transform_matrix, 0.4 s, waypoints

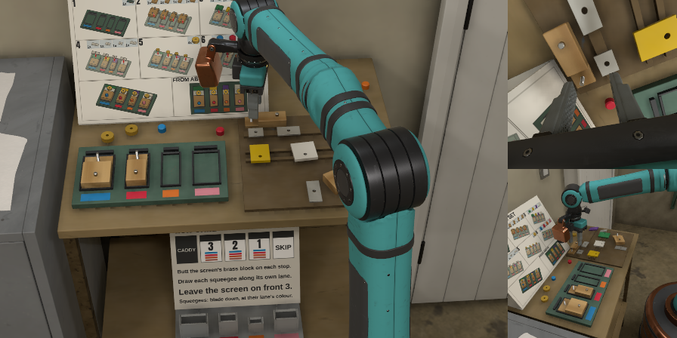R 708 -23 73, 0 0 -100, -87 49 0, 40. Camera -591 485 1211, 68 -26 -69, -37 -93 -1
matrix: -0.487 -0.873 -0.002 0.708 -0.873 0.487 0.005 -0.023 -0.003 0.004 -1.000 0.073; gripper: 0.040

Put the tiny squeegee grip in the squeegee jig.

matrix: -0.322 -0.947 0.006 0.715 -0.947 0.322 -0.003 -0.060 0.001 -0.006 -1.000 0.059
